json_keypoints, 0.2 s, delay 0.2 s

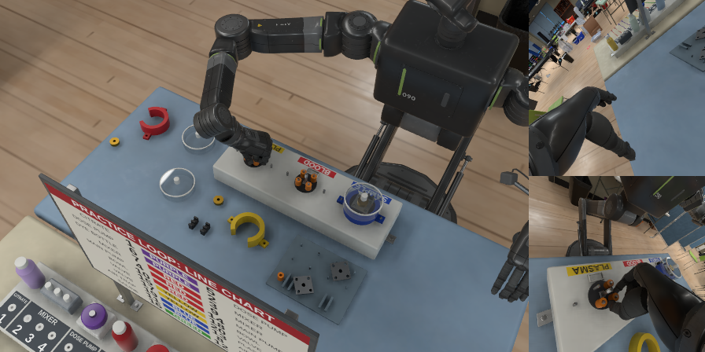R 408 -322 85, 0 0 -100, -69 73 0, 5, tips 15 32 124, 16 60 126, 7 44 66, -10 41 58, -22 41 53. L 439 327 180, 0 0 -100, -100 0 0, 96, tips 15 12 123, 21 -106 124, 4 -106 125, -13 -107 122, -28 -104 102. Base. Camera 1130 148 1200, -50 -31 -81, -53 85 0
{"right": {"points": [408.9, -321.6, 204.8, 417.2, -331.0, 84.8, 399.7, -312.6, 84.9], "thumb": [14.7, 31.6, 124.5], "index": [15.8, 59.8, 125.7], "middle": [6.8, 44.4, 65.5], "ring": [-10.0, 41.4, 58.0], "little": [-21.7, 40.9, 52.6]}, "left": {"points": [439.1, 327.1, 299.6, 381.0, 327.0, 179.7, 497.0, 327.1, 179.5], "thumb": [15.1, 12.0, 123.1], "index": [21.1, -105.7, 124.2], "middle": [4.0, -106.2, 125.3], "ring": [-12.5, -106.9, 121.5], "little": [-28.1, -104.4, 102.2]}, "base": [0.0, 0.0, 0.000]}

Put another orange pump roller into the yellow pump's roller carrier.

{"right": {"points": [412.8, -318.4, 218.3, 424.0, -330.7, 98.3, 402.2, -305.4, 98.4], "thumb": [14.7, 27.5, 124.4], "index": [14.9, 66.7, 125.6], "middle": [6.8, 44.0, 69.4], "ring": [-10.0, 41.4, 60.9], "little": [-21.7, 40.9, 55.1]}, "left": {"points": [439.3, 327.1, 299.7, 381.2, 326.9, 179.8, 497.2, 327.1, 179.7]}}
